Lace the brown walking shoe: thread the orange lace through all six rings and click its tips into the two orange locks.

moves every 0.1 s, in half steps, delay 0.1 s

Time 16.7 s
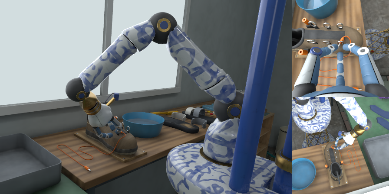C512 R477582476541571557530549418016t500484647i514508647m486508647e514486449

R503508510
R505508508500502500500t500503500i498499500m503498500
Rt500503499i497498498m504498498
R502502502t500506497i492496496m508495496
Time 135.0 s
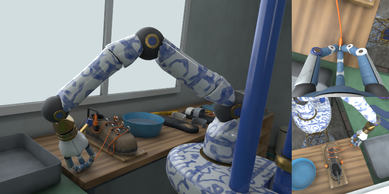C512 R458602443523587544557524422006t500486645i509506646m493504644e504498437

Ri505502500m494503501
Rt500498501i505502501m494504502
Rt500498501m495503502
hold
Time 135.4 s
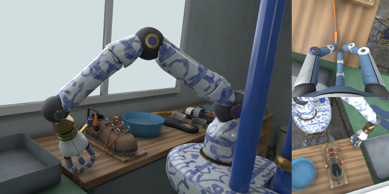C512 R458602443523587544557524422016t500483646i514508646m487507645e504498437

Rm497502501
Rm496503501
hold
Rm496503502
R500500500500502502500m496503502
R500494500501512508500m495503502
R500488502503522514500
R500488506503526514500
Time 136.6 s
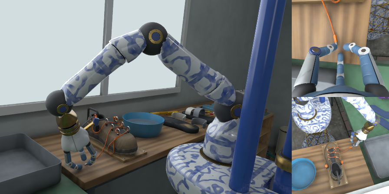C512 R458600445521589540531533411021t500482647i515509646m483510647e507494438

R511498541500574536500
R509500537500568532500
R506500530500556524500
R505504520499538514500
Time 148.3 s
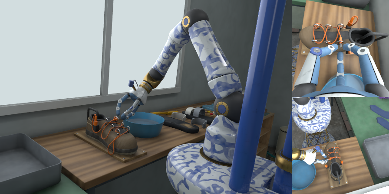C512 R483576509444571456456519588016t500484646i514508647m486508646e545475484

hold
R494508498493500492500e482510503
R490518499489500487500e470518508
R490518497491500489500
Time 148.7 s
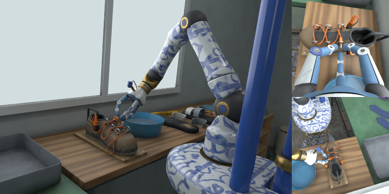C512 R482577508447571454457523587016t500484646i514508647m486508646e544476484

R494512494t500503500i497499500m502499500
R496506496500500500500t500502499i497498499m503498499
R496502498t500505498i492496497m507496497
Rt500501500i499500500m500499500
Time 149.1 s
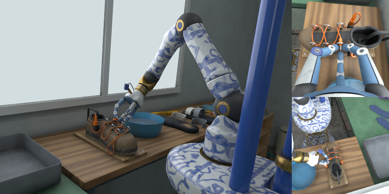C512 R480579508449572452457527586012t500486646i512507646m488507646e540478486

R500498498t500503499i496498498m503498498
Rt500505498i495497497m504497498
Rt500503499i497498498m503499499
hold
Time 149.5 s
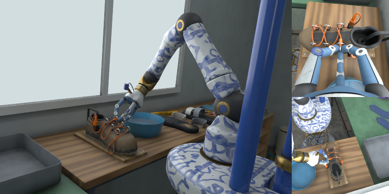C512 R481579507449572453457527586004t500488646i508505645m492504644e540478486

Rt500504499i498498499m501499500
Rt500505498i497497498m503498499
Ri495496497m504498498
R500500504t500507496i494495496m505498497
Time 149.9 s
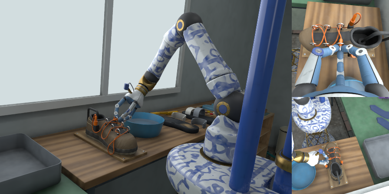C512 R481579507449572452457527586003t500488646i508505645m494503644e540478486

R511498513m504498497
R526496524t500508496i493495496
R542494527500508496500t500504498i497496498m500499500
R554492520501514492500
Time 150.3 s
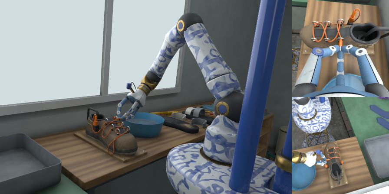C512 R484579511449572453458527587001t500489645i507506644m495503643e541478487

R563490512501520490500
R565490506501524490500i497495498
R558494498501522490500
R550496493501518492500
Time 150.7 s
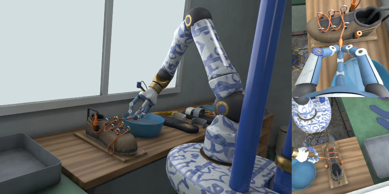C512 R497577513447576462474528592002t500489645i507506645m494503643e548473483

R547498491499516492500
R545498491499516492500
R543498491502518494500
R545498489502518494500
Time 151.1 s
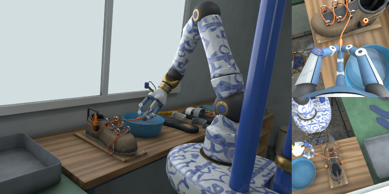C512 R507577512447579469488529595002t500489645i507505645m494503643e553469478

R545498489500516494500
R543498491500516494500
R545500491500518494500
R545498489500518496500i498494498m502499499
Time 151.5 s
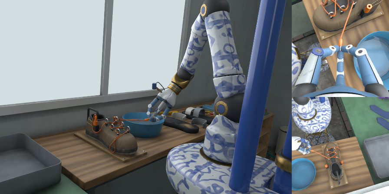C512 R517576510446581476501529596002t500489645i507505645m494503644e559465473

R545498491502518496500
R543498491502518496500
R545500491500518496500
R541504491500518496500
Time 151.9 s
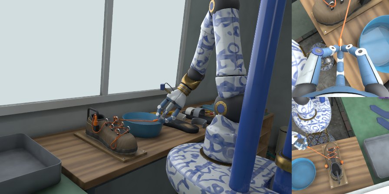C512 R526576508445582485516528595002t500489645i508505645m494503643e564462467

R526518492500514496500
R506538494500508494500
R484564495501502492500
R470580498503500492500
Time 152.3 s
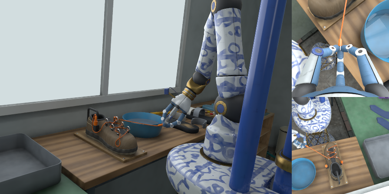C512 R530582506447584489525527593002t500489645i508505645m494503643e566462466

R470582498501500492500t500505498i495494497m502498499
R478572498502500494500t500506497i494494496m503498498
R488554497t500507497i493493496m504497498
R496536498t500505498i495495497m503498498
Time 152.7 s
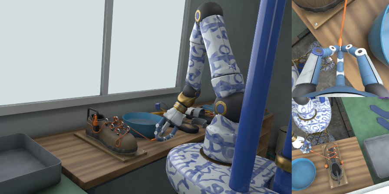C512 R525599506451586490526525593001t500489645i507505645m495503643e556469480

R500516500t500502499i499498499m501499499
Rt500499500i501500500m499501500
Rt500499500i502501500m498501500
Rt500498500i502501500m498501500
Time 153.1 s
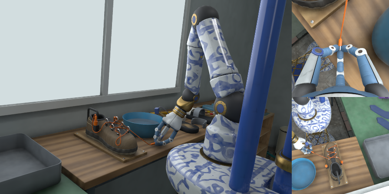C512 R525602506451586491526525593003t500487646i508505645m494503643e554472484

Rt500498500i502501500m497502501
Rt500496500i503501500m497502501
Rt500497500i504502500m495503501
Ri505502501m495503502
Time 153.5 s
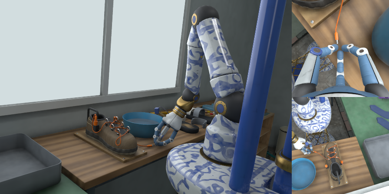C512 R525602506451586491526525593010t500484646i511506645m491505644e554472484

Rt500499501i504502501m495503502
Rt500499501m496502502
Rm497502501
Rt500499500
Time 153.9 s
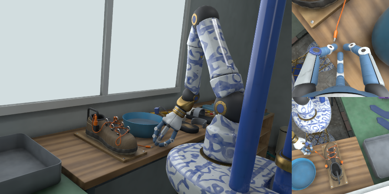C512 R525602506451586491526525593018t500482647i515508646m486508646e554472484

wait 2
Rm498501501
hold
R500494500508488499500
R500488500518468497500
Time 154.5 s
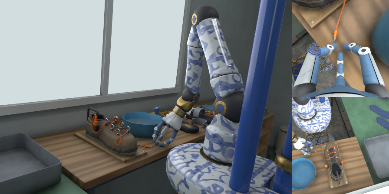C512 R525602506451587491525524594019t500482647i515509646m485509646e554472484

R500480500528448496500
R498474500536434496500
R494472498538428495500
R492472497536424496500m501500500
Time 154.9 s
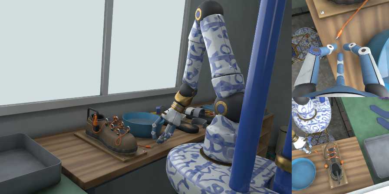C512 R524597506457590492486502599020t500482647i515509646m484509647e555468478

R488474497534424494500
R486476497534422494500
R483476493534420494500
R481474491532416492500
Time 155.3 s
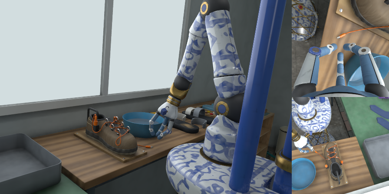C512 R522592505466594494434481573020t500482647i515509646m484509647e558464470

R481474493530414492500
R481474493525414490500
R481474491523414490500
R481476491523414490500
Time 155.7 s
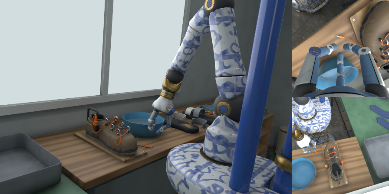C512 R519587503476597495404477514020t500482647i515509646m485509647e559462463

R481476493521414491500
R481474493517414491500
R481474493515412489500
R483476493515414489500
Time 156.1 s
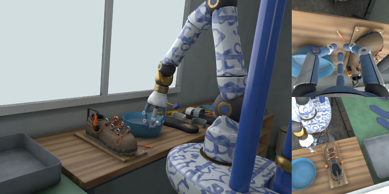C512 R515581502485599498415486450020t500482647i515509646m485509647e560461460

R485480493511426489500
R490484495505446492500
R494492496502468496500
hold
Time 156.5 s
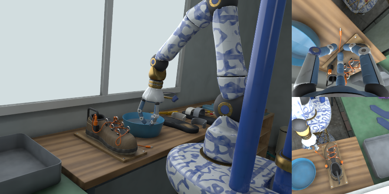C512 R512577501493600499448496415020t500482647i515509646m485509647e560461458

hold
R500500500i501501500
Rt500495502i505503502m495503502
Rt500477506i520512506m480511505
Rt500459505i539523505m461522504
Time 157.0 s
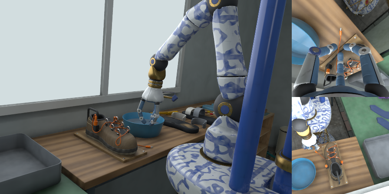C512 R512577500493600499450496413022t500481647i516509647m484510647e560461458

Rt500450499i548527499m453527498
Rt500459495i538522495m462522495
Rt500475494i522512494
hold
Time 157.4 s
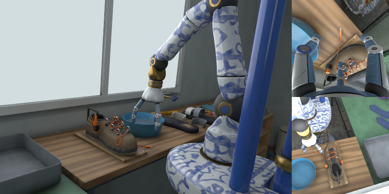C512 R512577500493600499450496414127t500429650i562536650m438536650e560461458

hold
hold
R500506500t500504500i498499499m501499499
R500512500t500515500i493496500m506496500
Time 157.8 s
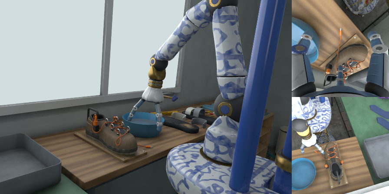C512 R512577500493600499450496414142t500418646i571541647m429541647e560461458

R500514500502500500500t500513500i490494500m510494500
R500514500t500510500i490494500m510495500
R500514498t500505500i490495500m509495500
R500514500t500504500i490495500m509495500
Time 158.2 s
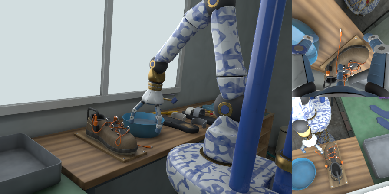C512 R512580500493600500450497414123t500432647i561535647m439535647e558461459

R500514500t500504500i490495500m509495500e486504501
R500514500t500505500i491494500m509495500
R500514500t500507500i491494500m509495500
R500514500t500508500i490494500m509495500
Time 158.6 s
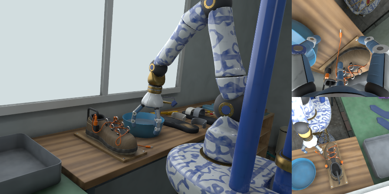C512 R512583500493600500450496414103t500438647i549529647m449529647e556462460

R500514500t500508499i490495498m509494499
R500514500t500508500i490494494m510494496
R502514500t500508500i490494490m510494492
R502514498t500508500i489494488m511494488
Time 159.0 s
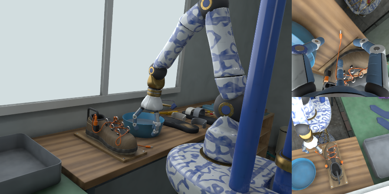C512 R512586500493600500450497414078t500448646i537522645m460523646e554463462

R500514498t500511494i490494491m510494489
R498514500t500512490i491495495m510495493
R500514500t500512488i491495498m509495497
R500516500t500512491i495497499m509495499
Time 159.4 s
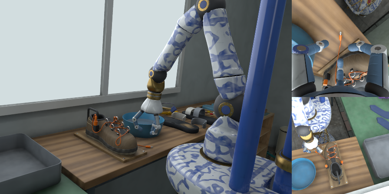C512 R512590500493600500450497414049t500461641i525514633m474515633e552464463

R500514500t500509495i496498500m504497500
R500512500t500506498i496498500m504497500
R500508500t500504499
Rt500504500
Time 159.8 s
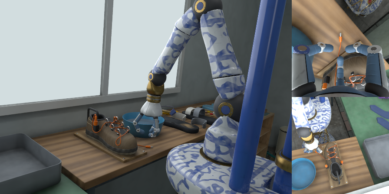C512 R512593500493600500450497414031t500473633i519511632m481511633e550465465

Rt500504500
Rt500502500m501500499
R500502500t500502500m501500500
R498520500t500502500i497498499m503499499
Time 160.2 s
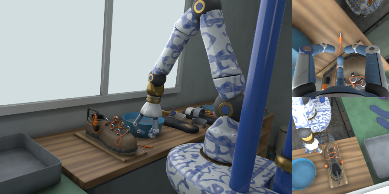C512 R512593500493600500450497414025t500477632i516510632m483509632e550465465

R494538500t500506497i492495495m508495495
R492546501t500501500i499500500m501500500
R492544499t500501501i503502502m498501502
R494538498i505503503
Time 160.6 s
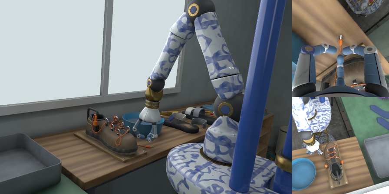C512 R511600500493600500450497414015t500481631i512507630m488507630e545468469

R498528500
R500514500
hold
R500500500
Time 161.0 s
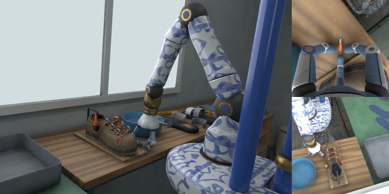C512 R510606500493600500450497414022t500481633i516510633m484509633e541472473

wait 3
R500502500
R500506500
R500508502
R498506502
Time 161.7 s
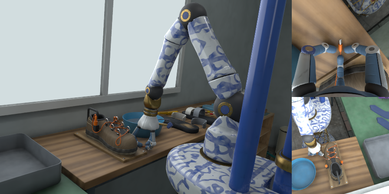C512 R510607500493600500450497414022t500481633i516510633m484509632e541472474

R500498500m499500500
Rm498500501
hold
hold
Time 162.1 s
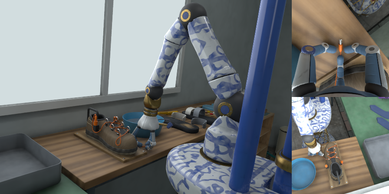C512 R510607500493600500450497414022t500481633i517510633m484509632e541472474

R500500500
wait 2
R500502500
Rt500503500i498499500m502499500
R500502500t500505500i496497500m504498500
Rt500505500
Rt500505500i496497500m504498501
